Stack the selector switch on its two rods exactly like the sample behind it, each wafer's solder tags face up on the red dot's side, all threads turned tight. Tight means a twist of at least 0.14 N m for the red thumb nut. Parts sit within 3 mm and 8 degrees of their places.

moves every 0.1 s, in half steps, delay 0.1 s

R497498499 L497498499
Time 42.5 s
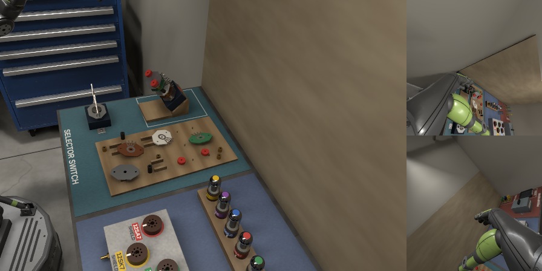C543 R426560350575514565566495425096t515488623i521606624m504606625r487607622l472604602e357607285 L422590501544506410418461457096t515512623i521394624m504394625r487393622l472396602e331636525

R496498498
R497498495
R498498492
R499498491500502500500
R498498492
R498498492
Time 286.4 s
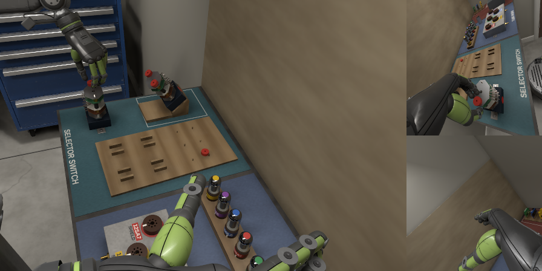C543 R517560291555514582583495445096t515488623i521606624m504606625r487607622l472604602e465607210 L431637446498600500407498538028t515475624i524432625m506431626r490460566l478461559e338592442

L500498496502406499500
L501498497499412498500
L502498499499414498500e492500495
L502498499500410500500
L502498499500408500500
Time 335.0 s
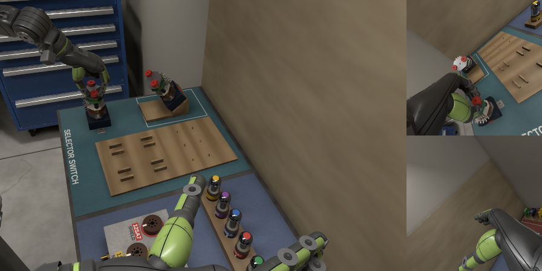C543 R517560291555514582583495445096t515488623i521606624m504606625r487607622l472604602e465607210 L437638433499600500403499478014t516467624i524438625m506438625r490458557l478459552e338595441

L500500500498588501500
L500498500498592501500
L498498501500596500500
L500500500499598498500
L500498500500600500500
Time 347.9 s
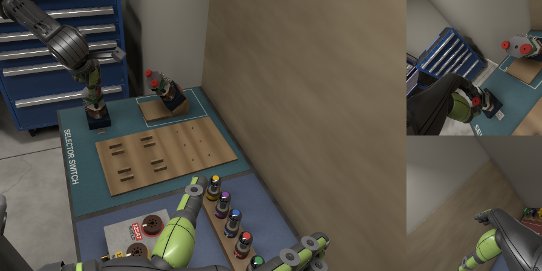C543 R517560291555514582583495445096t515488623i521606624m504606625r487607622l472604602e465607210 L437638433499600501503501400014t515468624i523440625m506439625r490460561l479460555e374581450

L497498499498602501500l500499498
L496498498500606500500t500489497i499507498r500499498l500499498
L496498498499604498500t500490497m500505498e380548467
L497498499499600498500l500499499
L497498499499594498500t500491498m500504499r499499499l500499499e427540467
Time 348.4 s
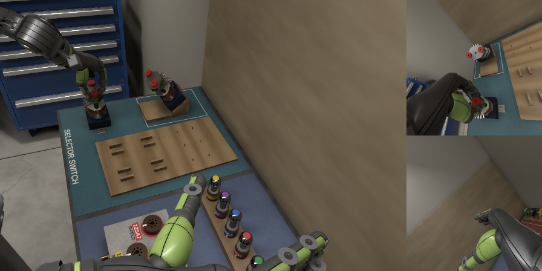C543 R517560291555514582583495445096t515488623i521606624m504606625r487607622l472604602e465607210 L437638433499600500423499437014t515468624i524440626m506439625r491459557l479459552e344591444

L497498499499592498500i499506498
L497498499499590498500t499492498r500499499
L497500499500588500500t499493498i499505498r500498499
L498500501498588501500t499494498m500503498
L498498501498590501500t499495499i499505499r500499501l500500501
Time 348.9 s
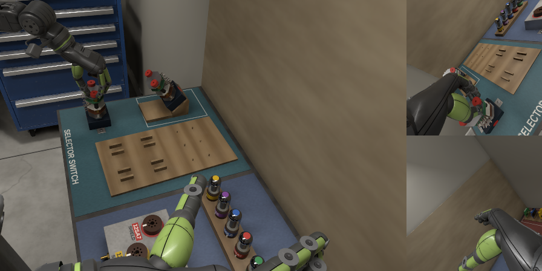C543 R517560291555514582583495445096t515488623i521606624m504606625r487607622l472604602e465607210 L437638433499600501401499515015t515468624i524439625m506438626r490458556l478458551e339594442

L498498501498594501500r500500501
L498498501498604501500t500492498i499507498m500505499
L498500501497612502500l501500500
L500498500497614502500t500494498i499506498r500500499e602458525
L500498500499614503500t500495498m500504498
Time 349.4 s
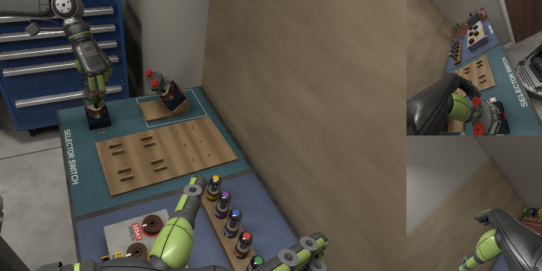C543 R517560291555514582583495445096t515488623i521606624m504606625r487607622l472604602e465607210 L436638433499600501453499588014t515468624i525440626m507438626r490457557l478458552e358586449

L500498500499614503500t500496499i499504499m500503499r499500500e607464510
L500498500499614503500r500500501l500501501
L500498500498614501500t500492498i498506498m500504498e600472496
L500498500499602503500
L500496500501582502500t500493498r500500499l500499499
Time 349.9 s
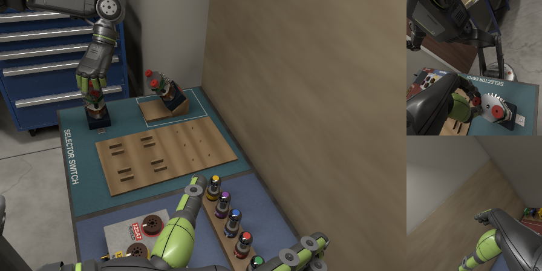C543 R517560291555514582583495445096t515488623i521606624m504606625r487607622l472604602e465607210 L436638434499600501552500585015t515469624i524439626m507439625r490457558l478459553e383579450

L500498500501554502500t500492498
L500498500501526502500t500491498i499507498
Lm499505499
Lr499499499
Lt500492498l500500499
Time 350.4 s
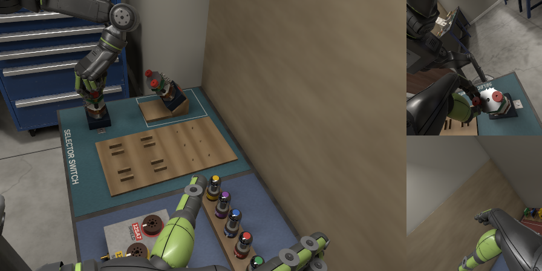C543 R517560291555514582583495445096t515488623i521606624m504606625r487607622l472604602e465607210 L437638434498600501577500563014t515468624i524439626m506438626r490457556l478458551e387578449

Lt500496499i499504499m500503499
L499496498t500499500i500501500m501500500r501501500l500500501
L499496498500490500500t500502500i500498500m501498500r501501501l500500501
L497494499500470500500t500504500i500496500m500496500
L497494499500446500500t500506499i500492499m500494499r500501502l501500501e470500504
L497494499500420500500t500505500r500500503l501502503
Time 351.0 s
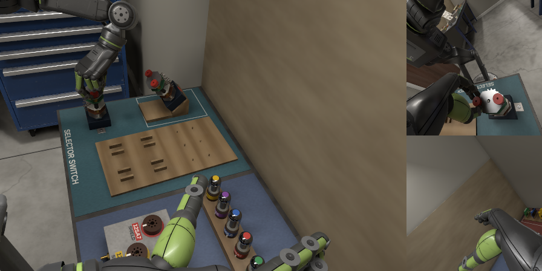C543 R517560291555514582583495445096t515488623i521606624m504606625r487607622l472604602e465607210 L437637434498600501562500578023t515472624i524434626m506434625r490458557l478458552e384578449

L497494499502404499500i500497500m500498500r500501503l501503504
L496496500502398499500t500501500l500502505
L496498500499398498500r500503504l500500503
L496498498499398498500l500499503
L498498497500398500500r500501503l501500502
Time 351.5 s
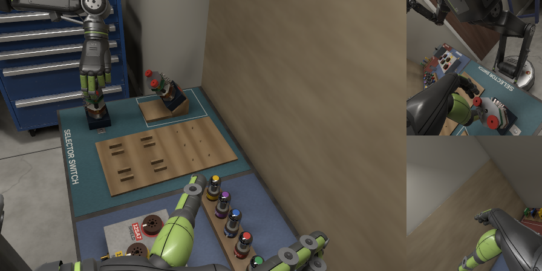C543 R517560291555514582583495445096t515488623i521606624m504606625r487607622l472604602e465607210 L436637433498600501475499597029t515475624i524431626m506432625r491461563l478460558e362585449

L498498497500398500500
L499498498502398499500r500499501
L498498497502398499500r500499501
L498498497499400498500r499499501e441532472
L499496498499404498500r499499502
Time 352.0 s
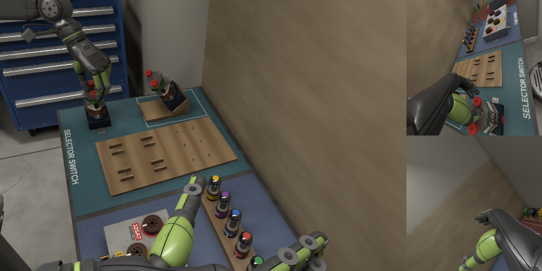C543 R517560291555514582583495445096t515488623i521606624m504606625r487607622l472604602e465607210 L436637433498600501407498537029t515475624i524431626m506432625r490460565l479461559e341593443

L501496497500408500500
L501498497500410500500r500500501e495506496
L502500499500410500500
L503498501500408500500
L501500502500408500500
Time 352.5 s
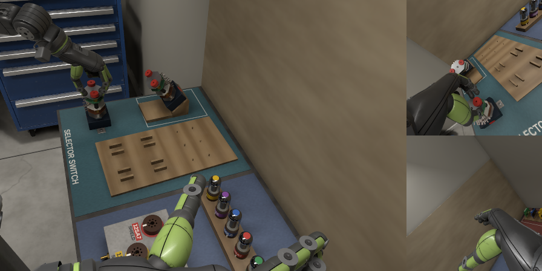C543 R517560291555514582583495445096t515488623i521606624m504606625r487607622l472604602e465607210 L437637432499600500411499455029t515475624i524431626m506432625r490460566l479461559e342593443

L503498501502404499500
L502498499502398499500
L503500501500396500500
L501502502501396502500e626450515
L500502500501410502500
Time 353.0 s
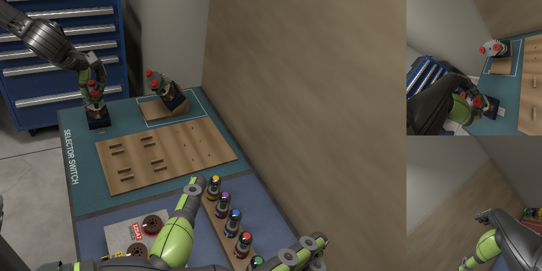C543 R517560291555514582583495445096t515488623i521606624m504606625r487607622l472604602e465607210 L437637433500600500482500402029t515475624i524431626m506432625r490460566l479461559e368582450

L500502500501430502500
L497504499499456503500
hold
L497498499
L497498499500500500500
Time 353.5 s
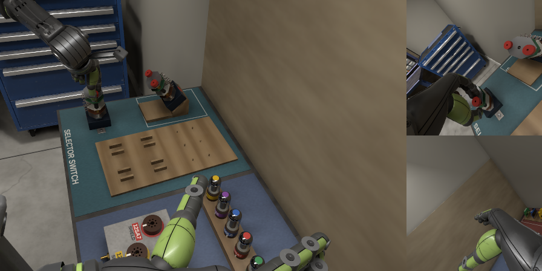C543 R517560291555514582583495445096t515488623i521606624m504606625r487607622l472604602e465607210 L437638433499600501516501401029t515475624i524431626m506432625r490460566l479461559e379579450

hold
Li500503500m500502500
Lt500496501i500506500m500505500
Li500506500m500505500
Lt500495500i499505500m500505500
Lt500498499i499502499m500501499
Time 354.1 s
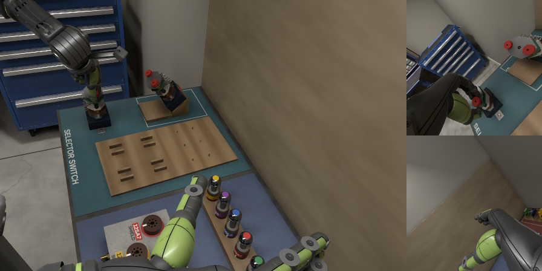C543 R517560291555514582583495445096t515488623i521606624m504606625r487607622l472604602e465607210 L437638433499600501517501401020t515472625i524437626m506436626r490460566l479461559e380579450

Lt500494498i499504498m500503498r500500499
Lt501489497i499506498m500505498r500500497l500500498
Lt502483495i499509498m499508497
Lm499508497r500500497l501500497
L497496499500514500500t501484495i499509497m499509497r500500497
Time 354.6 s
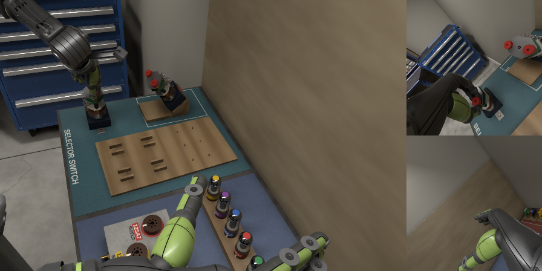C543 R517560291555514582583495445096t515488623i521606624m504606625r487607622l472604602e465607210 L437638433499600501516501401014t515468624i524439625m506438625r490460563l479461557e380579450

L497496499500534500500t501484495i498510497r500500497l501499498
L497498499499560498500m500508497r500500497l500500498
L497498499499584498500t501485495i498508497m500507497r500500497l500500498
L497498499500598500500t501487496m500506498l500500498
L496498500500602500500t500488497i499507498m500505498r500499497l500499498
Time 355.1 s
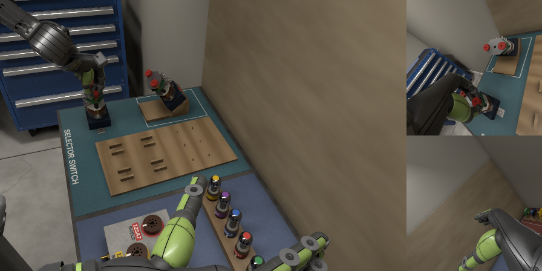C543 R517560291555514582583495445096t515488623i521606624m504606625r487607622l472604602e465607210 L437638433499600500458500409014t516468624i523440625m506439625r490460559l479460553e361585449

L497498499500600500500t500489497i499507498l500499498
L497498499499596498500e404544465
L497498499499594498500t499491497i499507498m501504498r500499499l500499499
L498498501499592498500i499506498
L498498501498590501500t499492497r499498499
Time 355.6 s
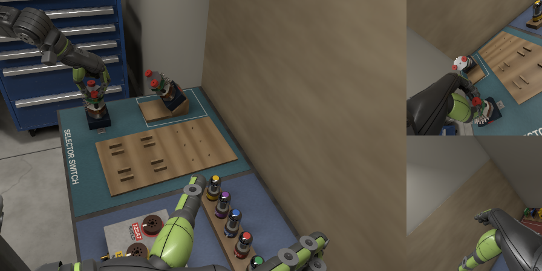C543 R517560291555514582583495445096t515488623i521606624m504606625r487607622l472604602e465607210 L437638432499600501403499476014t515468624i524439626m506438625r490459557l478459551e339594442

L498498501498590501500t499492498e502506499
L498498501497590499500t500490497i499507498m499506498
L498498501497592499500t500488496i499508497
L498498501498596501500
L498498501498600501500
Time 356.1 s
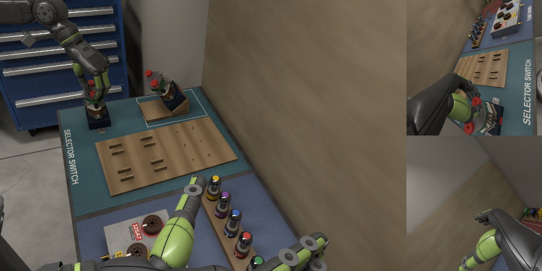C543 R517560291555514582583495445096t515488623i521606624m504606625r487607622l472604602e465607210 L436638433498600501418498557014t516467624i524439625m506438625r490457556l478459551e345592445

L501498502498602501500t500488496i498509497m500507497
L501496502498602501500t500487496m500508497
L500496500498604501500e599460517
L500498500498604501500
L500496500499604503500
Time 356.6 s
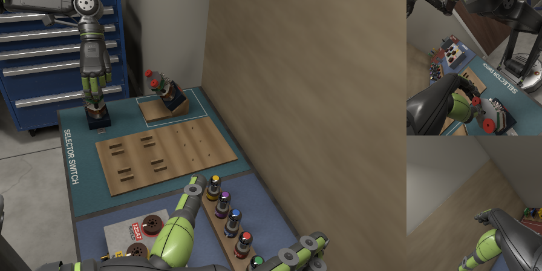C543 R517560291555514582583495445096t515488623i521606624m504606625r487607622l472604602e465607210 L436638433499600501498499600014t516467624i524439625m506438625r490457556l478459551e367582450

L500496500499604503500
L502496499499602503500e585476493
L499496498501588502500
L499496498500568500500t499488496m500507497
L499496498500540500500
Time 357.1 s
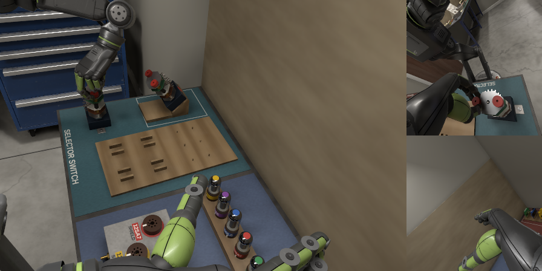C543 R517560291555514582583495445096t515488623i521606624m504606625r487607622l472604602e465607210 L436638434499600501573500569014t515468624i524440625m506439625r490457556l478459551e386578449

L499496498501516502500
hold
hold
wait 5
L499494498t500492498i499505498m500504498
L499494498500496500500t500498500i500501500m500501500
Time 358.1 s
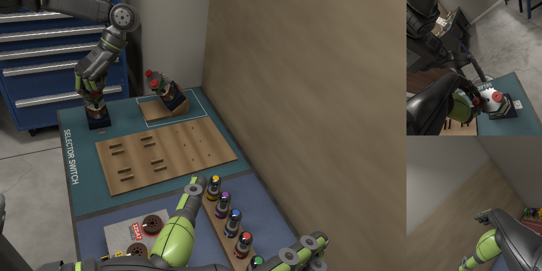C543 R517560291555514582583495445096t515488623i521606624m504606625r487607622l472604602e465607210 L437638434498600502577501564014t515468624i524440625m506439625r490457556l478459551e387578449

L499494498500476500500t500502500i500498500m500499500
L499492498500452500500t500503500i500497500m500497500
L497492499499422498500t500505500i500494500m500494500r500500501l500500501e450504507
L497494499502400499500t500505500i499494500r500500503e427510507
L496496500502390499500t500503500m500497500r500501503l501502505
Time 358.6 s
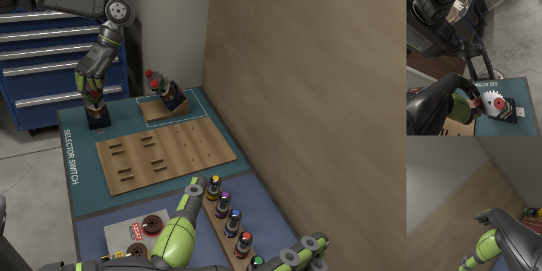C543 R517560291555514582583495445096t515488623i521606624m504606625r487607622l472604602e465607209 L437637434498600501543500590024t515473624i524434625m506434625r490457557l478459552e377579450

L496498500500388500500r500502506l501501503
L496498498499386498500r500501504l501502504
L498500497502388499500r500499504l501502503
L498498497502388499500r500500502l501501503
L498498497499390498500r500500502
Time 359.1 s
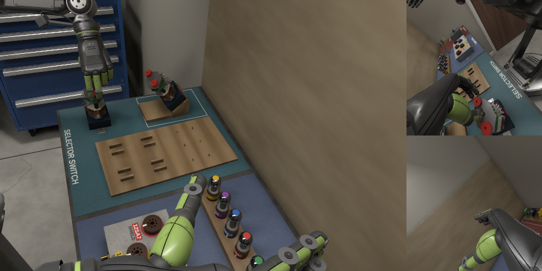C543 R517560291555514582583495445096t515488623i521606624m504606625r487607622l472604602e465607210 L437637433497600501444498582028t515475624i523431625m506432625r490458563l479462557e350589447

L498498497499394498500e428540469
L499498498500402500500r500501501l500500501
L501496497500406500500r500501501
L499500498500406500500
L502498499502410499500r500500501
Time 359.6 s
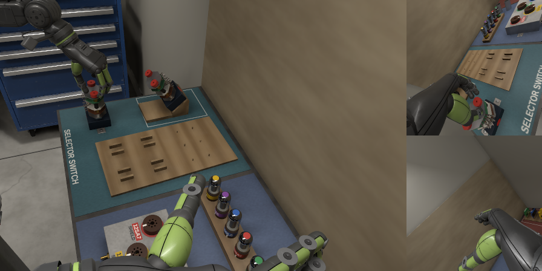C543 R517560291555514582583495445096t515488623i521606624m504606625r487607622l472604602e465607210 L437637432498600500400498504028t515475624i523431625m506432625r490460565l479462559e338595441

L502498499502410499500
L502498499500408500500
L503498501500404500500
L503498501500400500500
L503500501500396500500e617446527
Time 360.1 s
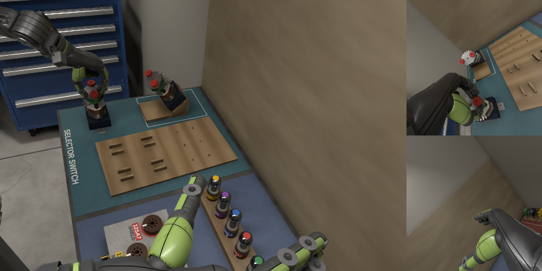C543 R517560291555514582583495445096t515488623i521606624m504606625r487607622l472604602e465607210 L437637432500600500432499427028t515475624i523431625m506432625r490460566l479461559e353588447

L501502502501390502500
L499500503504396502500
L499504498501418502500
L500502500501446502500
L498500501501474502500
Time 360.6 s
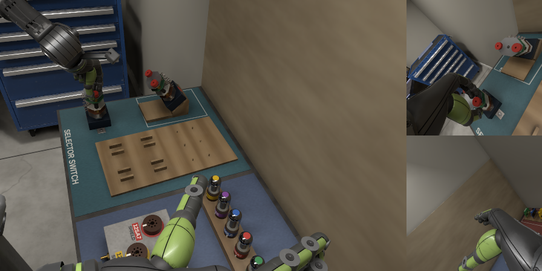C543 R517560291555514582583495445096t515488623i521606624m504606625r487607622l472604602e465607210 L437638433500600501510501401028t515475624i523431625m506432625r490460566l479461559e379579450

hold
hold
L497498499
hold
hold
L498500501
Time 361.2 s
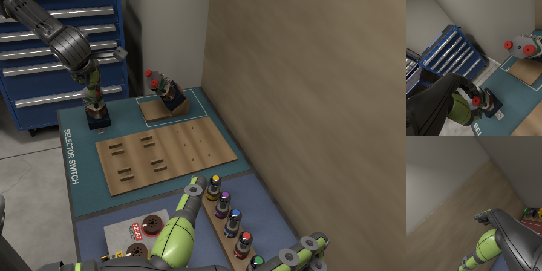C543 R517560291555514582583495445096t515488623i521606624m504606625r487607622l472604602e465607210 L437638433499600501517501401028t515475624i523431625m506432625r490460566l479461559e380578450

hold
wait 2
Lt500496500i500505500m500505500
hold
Lt500496500i500505500m500505500
Lt500497500i500505500m500504500
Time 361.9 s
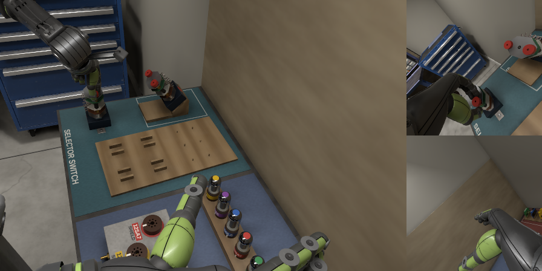C543 R517560291555514582583495445096t515488623i521606624m504606625r487607622l472604602e465607210 L437638433499600501517501401021t515471624i523436625m506436625r490460566l479461559e380579450

Lt500497500
Lt500501500i500501500m500501499
Lt501494499i500503499m500504498r500500499
Lt501487496i499506498m500507497r500500497l501499498
Lt502483494i499508497m500509496
Lr500500497l501500497
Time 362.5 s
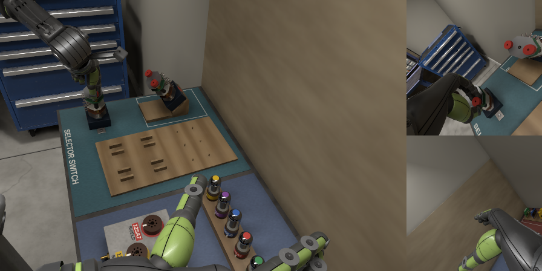C543 R517560291555514582583495445096t515488623i521606624m504606625r487607622l472604602e465607210 L437638433499600501517501401014t515468624i524439625m506439625r490459564l479461558e380579450

L497498499499510498500t501484495i499509497m500509496r500500497l500500497
L497496499499530498500i498509497
L497496499500554500500r500500497l500500498
L497498499500580500500m499509497l500499498
L496498498500596500500i499508498r500499497l501499498
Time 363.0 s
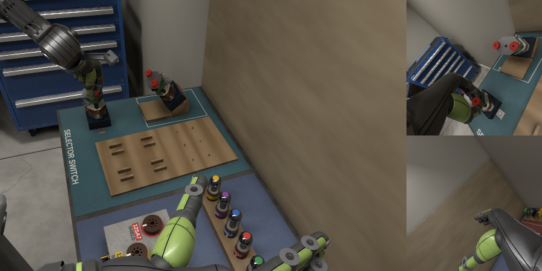C543 R517560291555514582583495445096t515488623i521606624m504606625r487607622l472604602e465607210 L437638433499600500479500402014t515468624i523440625m506439625r490460560l479460554e368582450

L496498498500602500500
L496498498500602500500t501485495m500508497r500499498l500499498
L497498499498598501500t500487496i498507497m500507497r500499498
L497498499497594499500t499490497i498506498m500506498
L497498499499592498500r499499499l500499499e451528473
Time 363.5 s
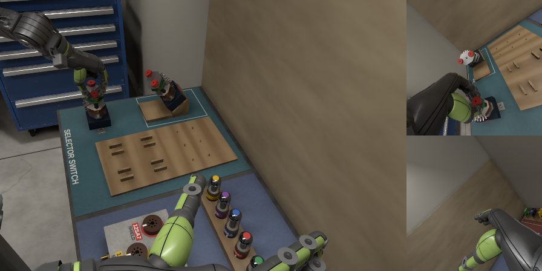C543 R517560291555514582583495445096t515488623i521606624m504606625r487607622l472604602e465607210 L437638433498600500410499457014t517468624i524439625m505439625r490458557l478459551e341593443

L497498499499590498500t498490497r499499499
L499498498497590499500
L497498499498590501500
L499498498498592501500t497491498
L499498498498596501500
